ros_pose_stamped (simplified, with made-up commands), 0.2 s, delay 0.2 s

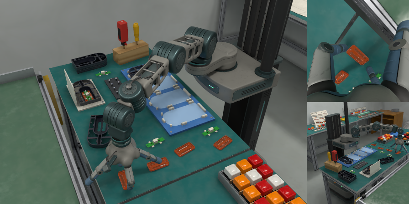R 692 309 837, 0 0 -100, -12 -99 0, 84, tips 0 -52 157, 124 0 138, 0 51 157, -124 0 138. Base. Camera 913 941 1675, -37 -69 -62, -88 47 -1
pose: {position: {x: 0.6917, y: 0.3088, z: 0.8369}, orientation: {x: -0.998, y: 0.062, z: 0.000, w: 0.000}}
gripper: {position: 0.0841}
thumb: {thumb_x: 0.0000, thumb_y: -0.0517, thumb_z: 0.1573}
index: {index_x: 0.1241, index_y: 0.0000, index_z: 0.1381}
middle: {middle_x: 0.0000, middle_y: 0.0514, middle_z: 0.1573}
ring: {ring_x: -0.1237, ring_y: 0.0000, ring_z: 0.1384}
base: {forward: 0.0000, left: 0.0000, turn_left: 0.000}

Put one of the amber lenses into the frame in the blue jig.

pose: {position: {x: 0.6919, y: 0.3076, z: 0.8177}, orientation: {x: -0.998, y: 0.062, z: 0.000, w: 0.001}}
gripper: {position: 0.0740}
thumb: {thumb_x: 0.0000, thumb_y: -0.0467, thumb_z: 0.1573}
index: {index_x: 0.1239, index_y: 0.0000, index_z: 0.1384}
middle: {middle_x: 0.0000, middle_y: 0.0464, middle_z: 0.1573}
ring: {ring_x: -0.1240, ring_y: 0.0000, ring_z: 0.1381}
